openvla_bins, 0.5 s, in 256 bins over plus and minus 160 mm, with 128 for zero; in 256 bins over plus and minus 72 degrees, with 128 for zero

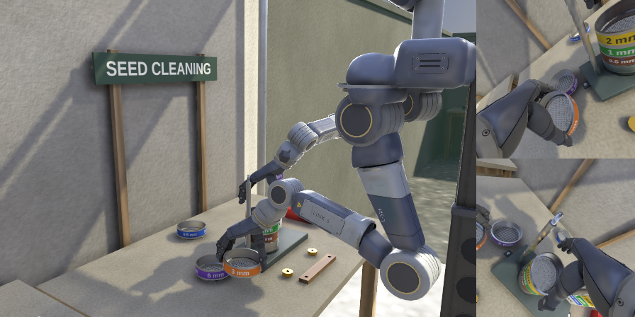R 72 136 1229, 0 98 21, -94 -7 33, 96, tips 15 -19 119, 21 112 120, 4 112 122, -13 113 118, -28 111 98. L 14 261 1050, -3 97 24, 87 14 -48, 96, tips 15 12 123, 22 -102 125, 4 -99 125, -12 -97 122, -27 -96 106. Base. Camera 561, 0 -98 -21

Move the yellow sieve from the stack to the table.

128 128 128 128 128 128 255 128 128 128 128 128 128 128 128 128 128 128 128 128 128 128 86 150 92 121 158 132 220 128 128 128 128 128 128 128 128 128 128 128 128 128 128 128 128 128 128
